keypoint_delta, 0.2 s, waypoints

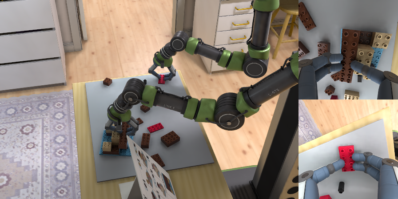R 64 1187 1414, 0 100 0, 100 0 -9, 15, tips 0 -16 129, 12 16 130, -12 16 130. L -100 1133 1010, 11 99 1, -99 11 5, 15, tips 0 13 125, 12 -19 130, -12 -19 130. Base. Camera 1200, 0 68 73, 100 0 0

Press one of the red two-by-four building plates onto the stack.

R498501500515500498485500501t500512493i500491495m500491495 L513502500495499498466506499t500493498i500512495m500513496 B500500500
